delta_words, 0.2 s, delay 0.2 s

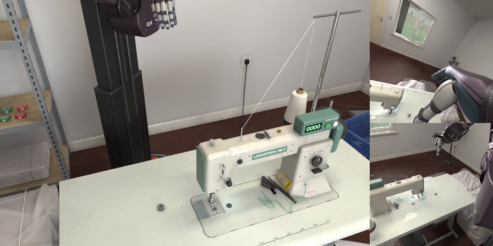R -44 289 947, 22 95 -24, -10 -23 -97, 81, tips 13 -10 103, 18 89 104, 3 90 105, -11 90 102, -24 88 86. Camera 876, -1 57 82, 100 2 0

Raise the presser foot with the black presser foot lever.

R right 1 down 32 tipaway 0
